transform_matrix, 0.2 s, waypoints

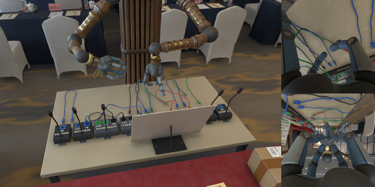R 531 -247 225, 1 88 -48, -70 34 62, 38, tips 0 -29 179, 29 0 179, 0 28 179, -28 0 179. L 539 -32 93, -1 1 -100, -22 98 1, 17, tips 0 19 161, 141 0 162, 0 -18 161, -144 0 159. Base. Camera 1771 -372 965, -79 16 -60, 19 98 0
right matrix: -0.712 -0.703 0.006 0.531 -0.333 0.345 0.878 -0.247 -0.619 0.623 -0.479 0.225; gripper: 0.038; thumb: 0.000 -0.029 0.179; index: 0.029 0.000 0.179; middle: 0.000 0.028 0.179; ring: -0.028 0.000 0.179
left matrix: -0.977 -0.215 -0.009 0.539 -0.215 0.977 0.006 -0.032 0.008 0.008 -1.000 0.093; gripper: 0.017; thumb: 0.000 0.019 0.161; index: 0.141 0.000 0.162; middle: 0.000 -0.018 0.161; ring: -0.144 0.000 0.159
base: 0.000 0.000 0.000

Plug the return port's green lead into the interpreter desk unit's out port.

right matrix: -0.711 -0.703 0.006 0.531 -0.333 0.344 0.878 -0.247 -0.619 0.622 -0.479 0.225; index: 0.030 0.000 0.179; ring: -0.029 0.000 0.179
left matrix: -0.975 -0.224 0.004 0.545 -0.224 0.975 0.002 -0.035 -0.004 0.001 -1.000 0.056; gripper: 0.001; thumb: 0.000 0.012 0.157; index: 0.138 0.000 0.165; middle: 0.000 -0.007 0.153; ring: -0.138 0.000 0.164
